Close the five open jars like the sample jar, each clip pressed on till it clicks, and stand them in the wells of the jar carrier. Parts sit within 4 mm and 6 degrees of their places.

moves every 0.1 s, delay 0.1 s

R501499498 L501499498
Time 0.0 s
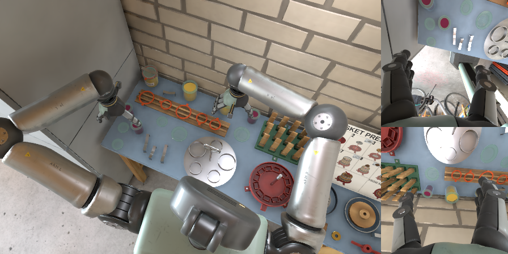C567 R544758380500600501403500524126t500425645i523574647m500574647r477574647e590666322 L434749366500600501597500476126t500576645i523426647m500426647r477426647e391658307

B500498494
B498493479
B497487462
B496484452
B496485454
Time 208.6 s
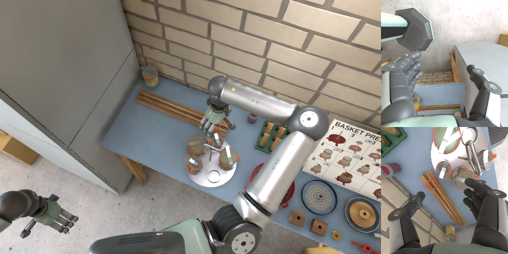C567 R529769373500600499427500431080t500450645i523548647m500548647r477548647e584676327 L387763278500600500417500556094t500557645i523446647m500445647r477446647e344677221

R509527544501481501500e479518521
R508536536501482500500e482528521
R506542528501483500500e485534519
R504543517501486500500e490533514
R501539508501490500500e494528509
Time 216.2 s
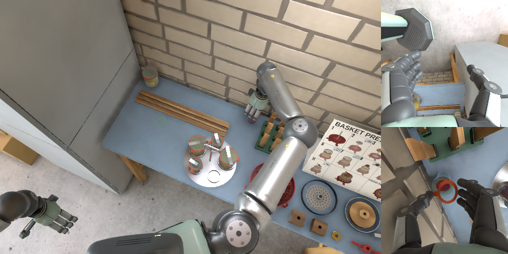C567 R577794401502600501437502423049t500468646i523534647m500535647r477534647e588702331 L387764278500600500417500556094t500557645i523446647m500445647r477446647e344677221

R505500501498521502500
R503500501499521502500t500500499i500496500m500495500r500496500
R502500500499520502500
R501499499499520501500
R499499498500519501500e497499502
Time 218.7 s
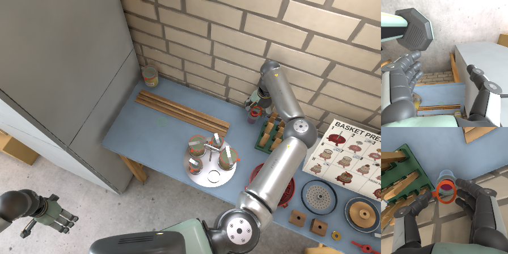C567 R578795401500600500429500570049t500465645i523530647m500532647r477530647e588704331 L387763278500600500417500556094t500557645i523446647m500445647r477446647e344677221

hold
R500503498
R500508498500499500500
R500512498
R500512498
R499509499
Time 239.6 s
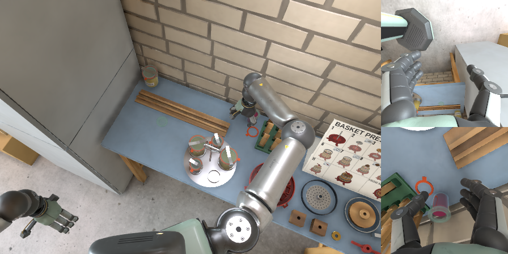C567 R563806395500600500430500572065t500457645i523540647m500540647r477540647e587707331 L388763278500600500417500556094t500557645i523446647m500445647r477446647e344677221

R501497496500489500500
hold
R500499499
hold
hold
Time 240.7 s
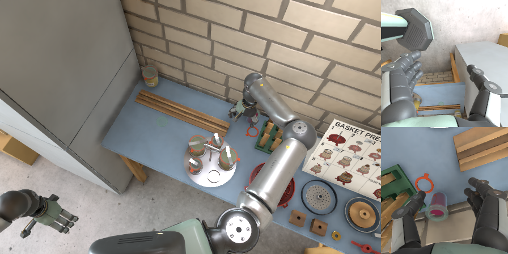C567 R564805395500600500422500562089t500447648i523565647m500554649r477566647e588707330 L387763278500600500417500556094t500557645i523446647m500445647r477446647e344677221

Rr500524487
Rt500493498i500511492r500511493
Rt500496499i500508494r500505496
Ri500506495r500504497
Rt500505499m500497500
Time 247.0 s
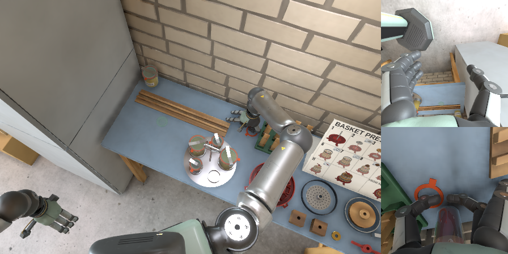C567 R571824392500600500420500560008t500485629i523602630m500510630r477603629e588714330 L387763278500600500417500556094t500557645i523446647m500445647r477446647e344677221

Rm500496501
Rt500504501m500496501
hold
Rt500500499i500501499m500499499
Rt500502498i500498502m500496497r500495504
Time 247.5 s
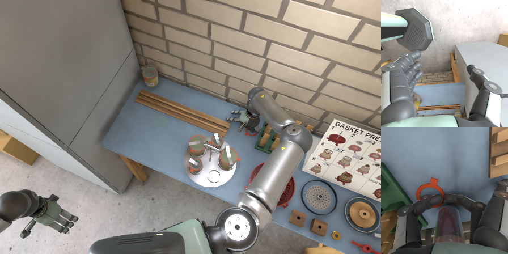C567 R571824392500600500420500560001t500488629i523602630m500507631r477603629e588714330 L387763278500600500417500556094t500557645i523446647m500445647r477446647e344677221

Ri500495504r500494505
Rt500503499i500493506m500495498r500494505
Ri500492506r500494505
hold
Ri500493505m500495497r500494505
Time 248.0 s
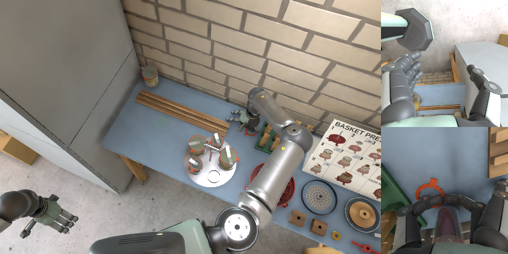C567 R570824392499600501420499560002t500487629i523599633m500507631r477599632e588714330 L387763278500600500417500556094t500557645i523446647m500445647r477446647e344677221

hold
Rt500503498i500494505r500494505
R502498497
R502494497
R501492497i500494504r500494504
R500490498
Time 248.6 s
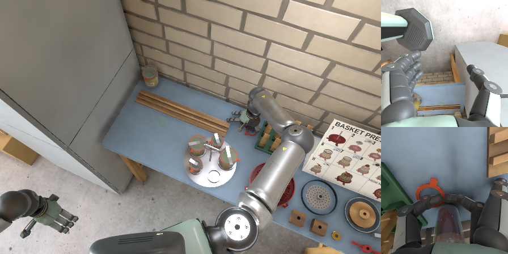C567 R571823392499600501420499560001t500487629i523595636m500507631r477595636e589713330 L387763278500600500417500556094t500557645i523446647m500445647r477446647e344677221

R499489499
R500490499i500496502r500496502
R500494499i500495503r500494503
hold
Ri500495503r500494503
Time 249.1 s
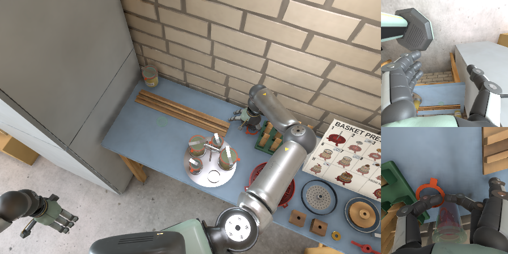C567 R571819392500600500420500560001t500487629i523588640m500507630r477588640e590712329 L387763278500600500417500556094t500557645i523446647m500445647r477446647e344677221

hold
R499498498
R499493498
R498487497
R497481496
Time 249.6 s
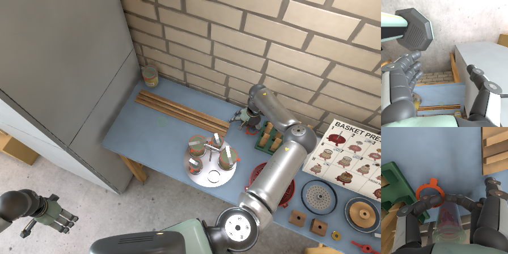C567 R570818392500600500420500560001t500487629i523583643m500507630r477582643e590711329 L388763278500600500417500556094t500557645i523446647m500445647r477446647e344677221

R496477495
R495475496
R496475496500499500500e503489497
R497475498500496500500e502488499
R498476500500492500500
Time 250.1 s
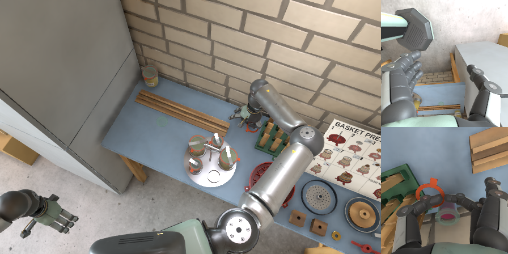C567 R569807390500600500419500559001t500487629i523583643m500507630r477582643e594707326 L388763278500600500417500556094t500557645i523446647m500445647r477446647e344677221

R499480502499487500500
R500484504499484500500
R500490504500482500500
R501495503500482500500
R501497503500483500500
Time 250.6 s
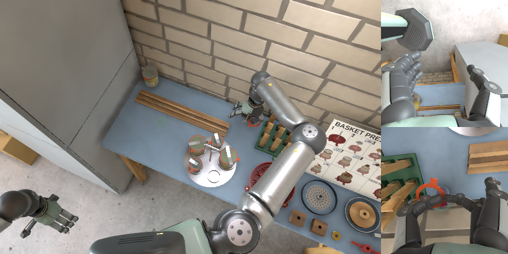C567 R568797392500600500407500538001t500487629i523583643m500507630r477582643e593703326 L387763278500600500417500556094t500557645i523446647m500445647r477446647e344677221

R501497503500483500500
R502497502500483500500
R502498502500483500500
R502498502500483500500
R501498502500483500500
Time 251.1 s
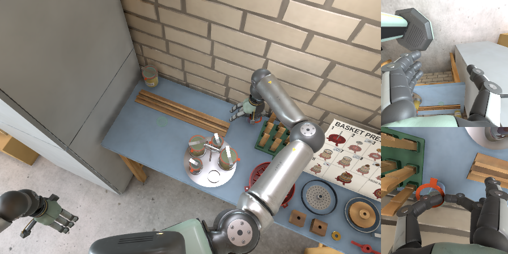C567 R569796393500600500400500509001t500487629i523583643m500507630r477582643e592702327 L387763278500600500417500556094t500557645i523446647m500445647r477446647e344677221

R501499503501482500500
R501500503501482500500
R502500502500483500500e495496504
R502500502500483500500
R502500503500483500500
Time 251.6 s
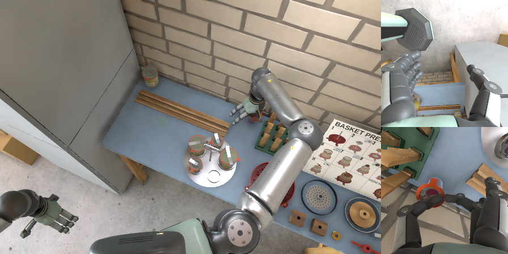C567 R570797396500600500404500473001t500487629i523583643m500507630r477582643e590701329 L388763278500600500417500556094t500557645i523446647m500445647r477446647e344677221

R501501502500483500500
R501501502500483500500
R502501502500484500500
R501500501500490500500
hold
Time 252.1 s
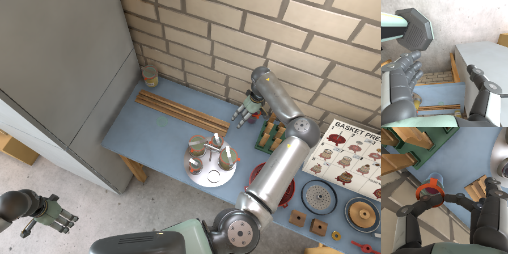C567 R571797398500600500417500444001t500487629i523583643m500507630r477582643e588701330 L388763278500600500417500556094t500557645i523446647m500445647r477446647e344677221

hold
hold
R500504500
R500510501
R500513500
R500512499
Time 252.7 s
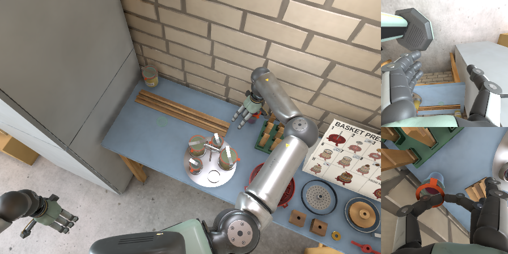C567 R571800398500600500419500442001t500487629i523583643m500507630r477582643e587702331 L388763278500600500417500556094t500557645i523446647m500445647r477446647e344677221

R500510499
R500506499
hold
hold
hold
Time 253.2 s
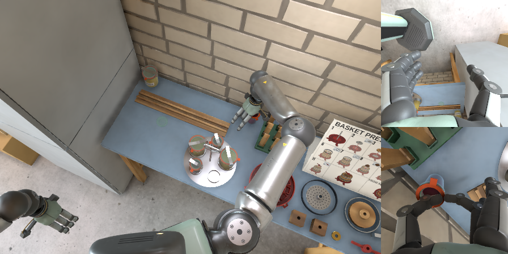C567 R571805399500600500419500442001t500487629i523583643m500507630r477582643e586704332 L388763278500600500417500556094t500557645i523446647m500445647r477446647e344677221

R500499499t500502499m500497499
R500500499t500499500m500499500
Rm500501500
hold
Rt500498500i500501499m500503500r500501499
Rt500495500i500510494m500507500r500510494
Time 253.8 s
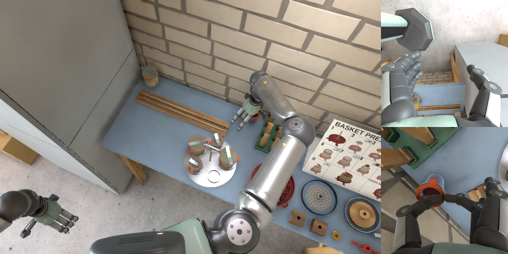C567 R571805399500600500419500442002t500487629i523583643m500507631r477582643e586704332 L388763278500600500417500556094t500557645i523446647m500445647r477446647e344677221

Rt500494500i500513491m500509500r500512493
Rt500496500i500513491r500512493
Ri500511492r500510493
Ri500508494r500509493
hold
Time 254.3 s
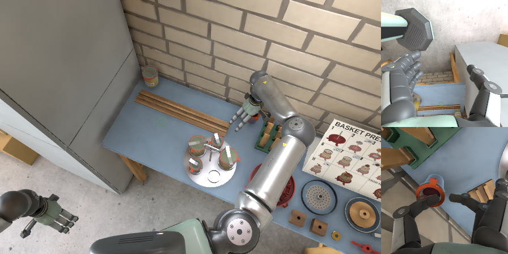C567 R571805399500600500419500442016t500482629i523597633m500516631r477595635e586704332 L387763278500600500417500556094t500557645i523446647m500445647r477446647e344677221

hold
Rt500501500r500502498
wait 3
Ri500500499
hold
R500496498i500501499
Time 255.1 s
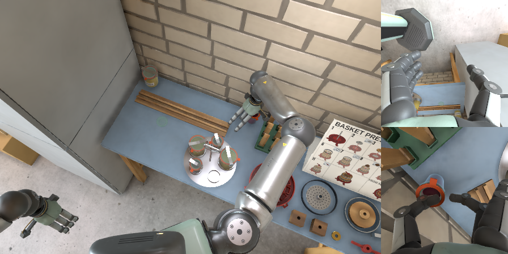C567 R571805399500600500419500442016t500482629i523601630m500516631r477602629e586704332 L388763278500600500417500556094t500557645i523446647m500445647r477446647e344677221

R500492498i500504496
R499488499i500504496
R499485499
R500485499i500504497
R500488499
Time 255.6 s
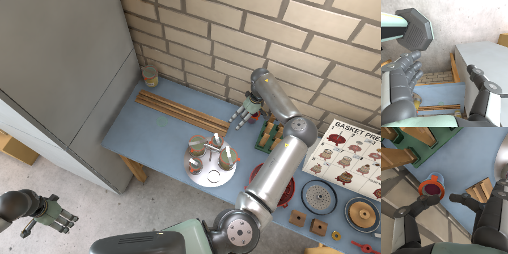C567 R571800399500600500419500442016t500482629i523600632m500516631r477602629e587702331 L388763278500600500417500556094t500557645i523446647m500445647r477446647e344677221

R500492498i500503497
R499495499i500501499
hold
hold
hold
R501503497500493500500
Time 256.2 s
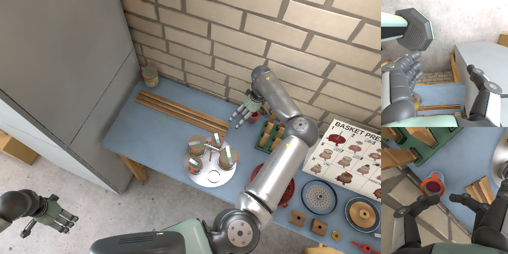C567 R571797399500600500419500442016t500482629i523603629m500516631r477602629e588701331 L387763278500600500417500556094t500557645i523446647m500445647r477446647e344677221

R503507496500487500500e499499501
R504508495500485500500e501499500
R503507496501485501500
R503508496500484501500
R503508496500486500500
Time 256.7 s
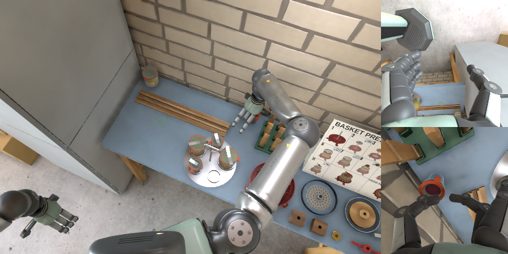C567 R572801397500600500433500426016t500482629i523603629m500516631r477602629e589701330 L387763278500600500417500556094t500557645i523446647m500445647r477446647e344677221

R501507497500491500500
R500506498e499506502
R500503498e500508501
R500501498e500504501
R499500498
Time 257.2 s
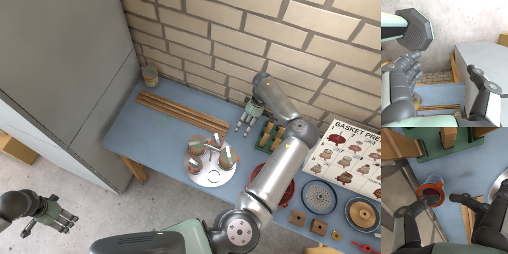C567 R573805397500600500444500417016t500482629i523603629m500516631r477602629e589704330 L387763278500600500417500556094t500557645i523446647m500445647r477446647e344677221

R498499498
R498499497
R498499497
R498499497
R499499497
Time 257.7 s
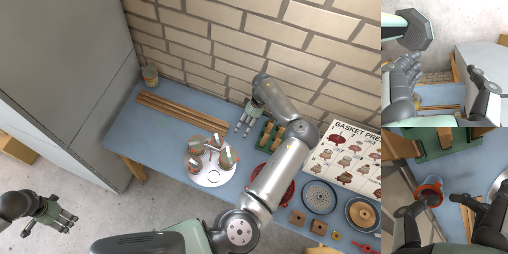C567 R573805396500600500444500417016t500482629i523603629m500516631r477602629e589704330 L387763278500600500417500556094t500557645i523446647m500445647r477446647e344677221

hold
R499498498
R500494499
R501489500
R500485500
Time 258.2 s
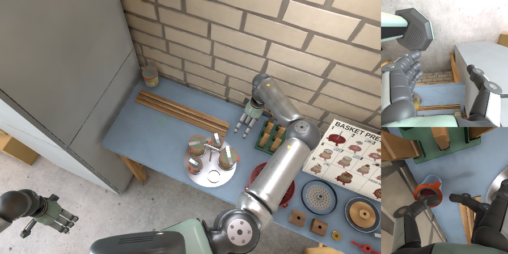C567 R572805395500600500444500417016t500482629i523603629m500516631r477602629e590703329 L388763278500600500417500556094t500557645i523446647m500445647r477446647e344677221

R499483498
R499483497
R499485497
R499491498
hold
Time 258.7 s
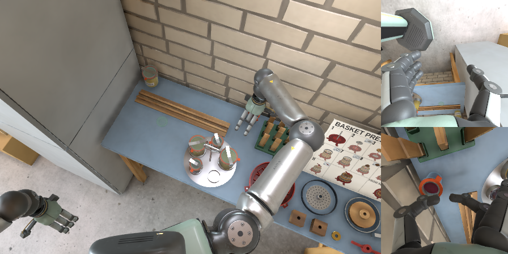C567 R572797395500600500444500417016t500482629i523603629m500516631r477602629e591701328 L388763278500600500417500556094t500557645i523446647m500445647r477446647e344677221

hold
hold
hold
R492493499501501500500
R482488499501502500500
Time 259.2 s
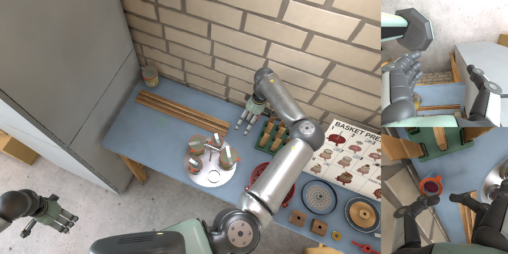C567 R572796395500600500444500417016t500482629i523603629m500516631r477602629e591700328 L387763278500600500417500556094t500557645i523446647m500445647r477446647e344677221

R472486500500503500500
R465488499499504499500
R461490500500505500500
R464493500500504500500
R478496499
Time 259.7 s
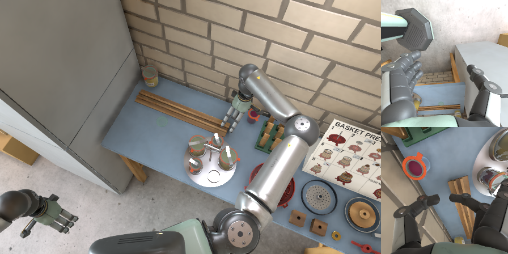C567 R555790395500600500438500422016t500482629i523603629m500516631r477602629e587698331 L387763278500600500417500556094t500557645i523446647m500445647r477446647e344677221

R493498499500501500500
R500499499
hold
hold
hold
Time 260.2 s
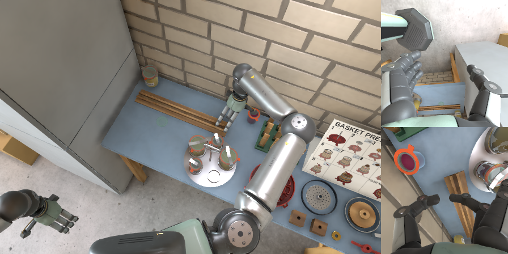C567 R552790395500600500437500423016t500482629i523603629m500516631r477602629e585698332 L388763278500600500417500556094t500557645i523446647m500445647r477446647e344677221

Re498496501
R499499500
hold
hold
R501499498
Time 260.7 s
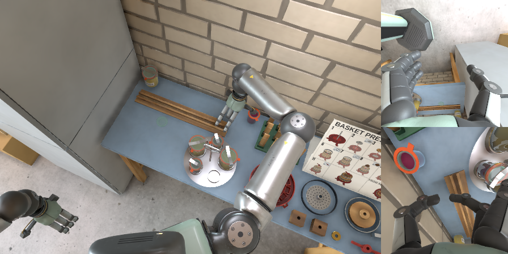C567 R551790395500600500437500423016t500482629i523603629m500516631r477602629e584697333 L387763278500600500417500556094t500557645i523446647m500445647r477446647e344677221

hold
Rt500498502i500498501m500502502r500499501
Rt500486512i500492507m500514511r500492506
Rt500468518i500482513m500535518r500482513
Rt500453515i500476515m500545514r500476515
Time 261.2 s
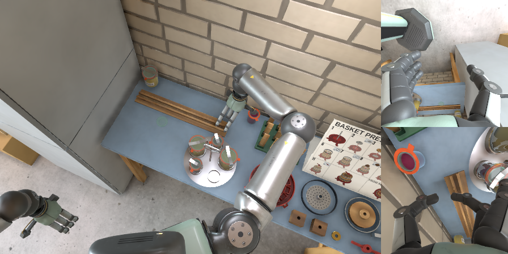C567 R551790395500600500437500423029t500476635i523599632m500523637r477599632e585697333 L387763278500600500417500556094t500557645i523446647m500445647r477446647e344677221

Rt500456507i500477512m500540506r500478512
Rt500467500r500486507
Rt500482497m500515498
Ri500498501
hold
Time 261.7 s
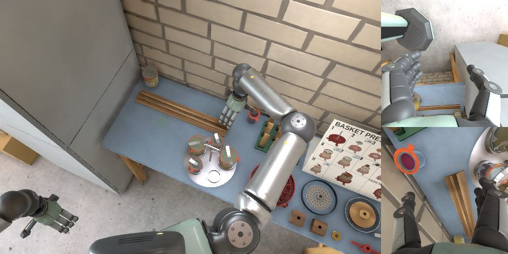C567 R551790395500600500437500423126t500426646i523574646m500572647r477575646e585697333 L387763278500600500417500556094t500557645i523446647m500445647r477446647e344677221

R496500499t500502499i500495500m500496499r500496500
R490501500t500506499i500492500m500491500r500493500
R482503500500501500500t500509500i500489500m500489500r500490500
R473505500500503500500t500510500i500490500m500490500r500489500
R464506501500506500500t500509500i500489500m500489500r500489500
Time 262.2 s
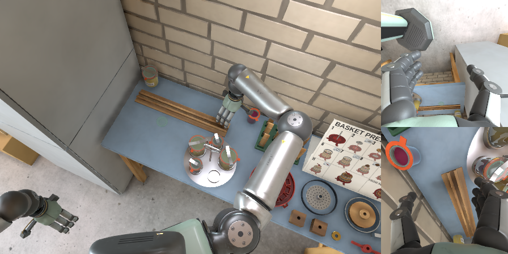C567 R547791395500600500436500423117t500431645i523566647m500566647r477567647e582697334 L388763278500600500417500556094t500557645i523446647m500445647r477446647e344677221

R457508502500509500500t500508500i500489500m500489500r500489500
R453509503501511500500t500506500i500489500m500489500r500489500
R451510503501513500500t500506499i500489500m500489500r500489500
R451510502500515500500t500507499i500495500m500496500r500490500e460502517
R452510501500516500500t500508499i500495500m500496500r500495500e459500515
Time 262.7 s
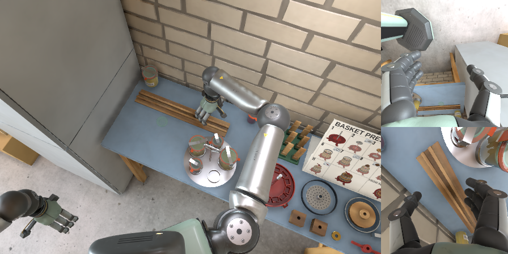C567 R521796396500600500422500438088t500443645i523548647m500548647r477549647e568701342 L387763278500600500417500556094t500557645i523446647m500445647r477446647e344677221

R451509502501517500500t500509500i500496500m500497500r500496500e459505513
R451510502501517500500t500502500i500499500m500499500r500499500e457510511
R451509503500517500500t500502501i500497500m500497500r500496500
R452509503500516500500t500499500i500499500m500499500r500499500
R452510502501515500500t500504500m500498500
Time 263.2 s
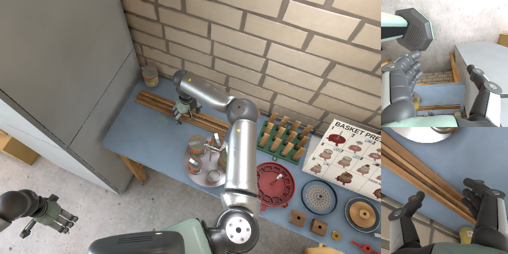C567 R494802397500600499406500466078t500449645i523545647m500545647r477544647e545703348 L387763278500600500417500556094t500557645i523446647m500445647r477446647e344677221

R452509502501514500500t500502500i500499500m500499500
R457508502501512500500t500506500i500497500m500498500r500498500
R462507502501509501500t500503500i500499500m500499500r500501500
R471506501501506501500i500499500r500499500
R479504500500504500500t500502500i500501500r500501500
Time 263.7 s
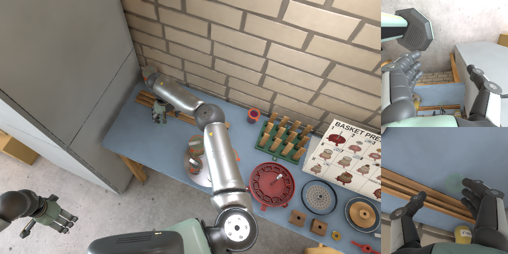C567 R472807398500600500401500486073t500453645i523543647m500544647r477543647e520711347 L387764278500600500417500556094t500557645i523446647m500445647r477446647e344677221

R489502500500502500500
hold
R501499499
hold
hold
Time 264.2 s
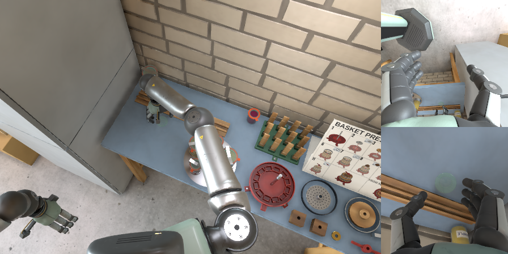C567 R466808398500600500401500490071t500454645i523543647m500544647r477543647e512713345 L387763278500600500417500556094t500557645i523446647m500445647r477446647e344677221

hold
hold
R503499498
hold
R503499498
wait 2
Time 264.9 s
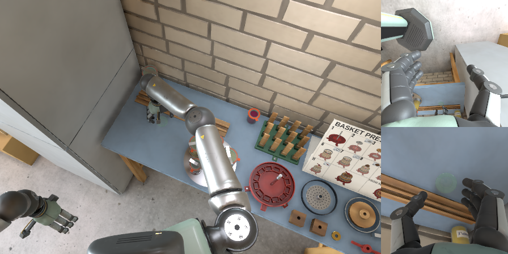C567 R466808398500600500401500490071t500454645i523543647m500544647r477543647e512713345 L387763278500600500417500556094t500557645i523446647m500445647r477446647e344677221

R499507498
R497516497
R497521496
R500520498
R501516499
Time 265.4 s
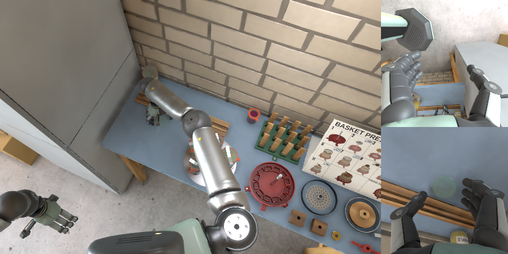C567 R465814398500600500401500490071t500454645i523543647m500544647r477543647e509717343 L387763278500600500417500556094t500557645i523446647m500445647r477446647e344677221

R502511498
hold
hold
hold
Rt500503500i500496500m500497500r500497500
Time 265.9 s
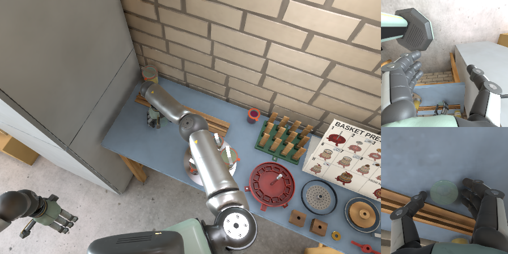C567 R465819398500600500401500490071t500454645i523543647m500544647r477543647e507720342 L387763278500600500417500556094t500557645i523446647m500445647r477446647e344677221

Rt500506500i500493500m500493500r500493500
Rt500509500i500490500m500490500r500490500
Rt500511500i500489500m500489500r500488500
Rt500512500i500488500m500488500r500488500
Rt500508500i500495500m500499500r500495500
Rt500499500i500495500r500495500
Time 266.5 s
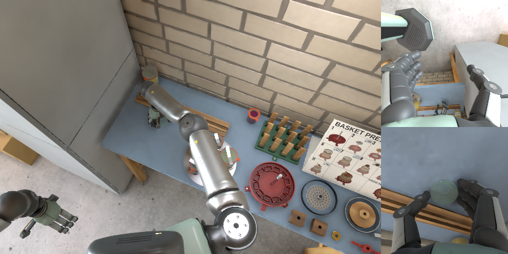C567 R465819398500600500401500490054t500463646i523531647m500535647r477531647e507720342 L387763278500600500417500556094t500557645i523446647m500445647r477446647e344677221

Rt500504499i500499500m500496499r500499500
Rt500510497i500496499m500490498r500496499
Rt500517496i500494498m500488498r500493498
Rt500518496i500493498m500488498r500493498
Ri500492498m500486498r500493498
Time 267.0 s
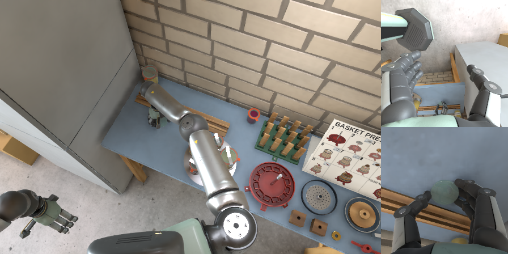C567 R465819398500600500401500490052t500465645i523528646m500535647r477527646e507720342 L387763278500600500417500556094t500557645i523446647m500445647r477446647e344677221

Rt500517496
hold
R502495498
R502488499
R509483499
R522481498
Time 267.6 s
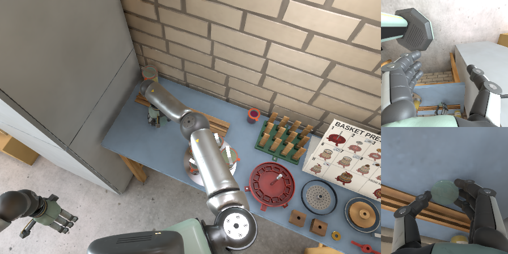C567 R465817398500600500401500490052t500465645i523528646m500535647r477526646e508719343 L387763278500600500417500556094t500557645i523446647m500445647r477446647e344677221

R537481498
R547484499e549484508
R553487499e549487506
R554489499e547491501
R554490499e545491497
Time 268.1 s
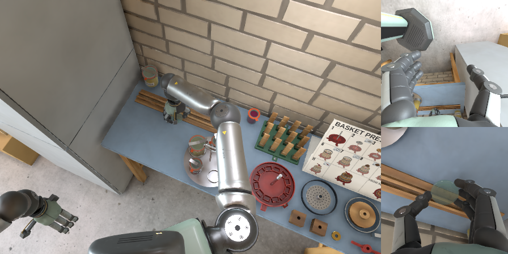C567 R487808398500600500401500490052t500465645i523528646m500535647r477526646e533711348 L387763278500600500417500556094t500557645i523446647m500445647r477446647e344677221

R554490499
R554490499
R554490500
R554490499
R554490499
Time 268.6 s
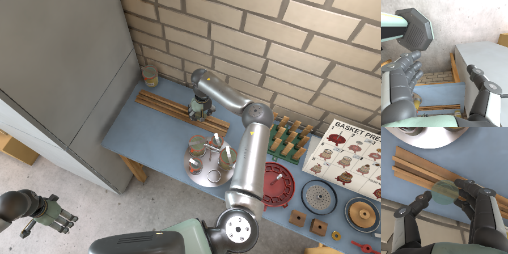C567 R516803400500600500401500490052t500465645i523528646m500535647r477526646e558706345 L387763278500600500417500556094t500557645i523446647m500445647r477446647e344677221

R553490500
R553490499e526492488
R554490499
R553489500
R553490500
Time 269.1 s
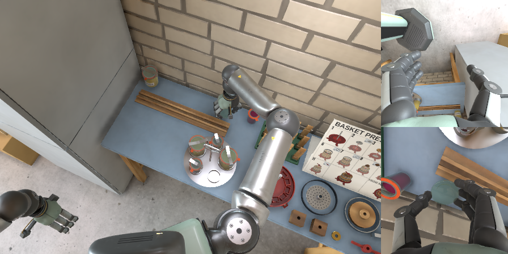C567 R543799401500600500401500490052t500465645i523528646m500535647r477526646e575703338 L387763278500600500417500556094t500557645i523446647m500445647r477446647e344677221

R553490499
R550491499
R544491499500501500500
R534493499
R524494499
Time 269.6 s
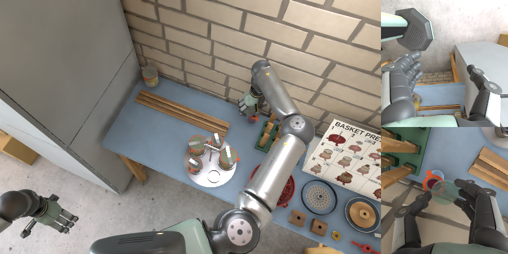C567 R572794402500600500400500490052t500465645i523528646m500535647r477526646e585702332 L388763278500600500417500556094t500557645i523446647m500445647r477446647e344677221

R514496499
hold
hold
hold
hold
